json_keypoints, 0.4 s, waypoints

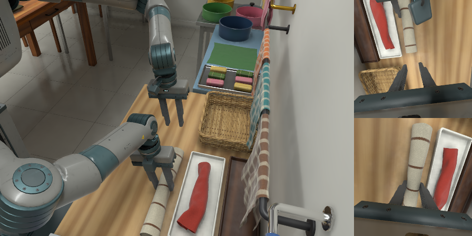R 614 -12 847, 24 0 -97, 97 1 24, 41. L 596 186 953, 17 0 -99, -99 0 -17, 39. Base. Camera 764 -516 1616, -17 73 -67, 97 25 3
{"right": {"points": [585.2, -11.9, 963.6, 584.4, -12.3, 839.7, 643.8, -12.0, 854.5]}, "left": {"points": [575.1, 185.4, 1071.0, 566.5, 185.6, 947.8, 624.6, 185.6, 957.8]}, "base": [0.0, 0.0, 0.000]}

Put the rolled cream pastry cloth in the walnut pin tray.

{"right": {"points": [580.7, -11.7, 993.4, 591.7, -11.5, 871.1, 641.0, -11.5, 886.5]}, "left": {"points": [575.2, 185.3, 1070.9, 566.6, 185.5, 947.6, 624.7, 185.5, 957.7]}, "base": [0.0, -0.2, 0.000]}
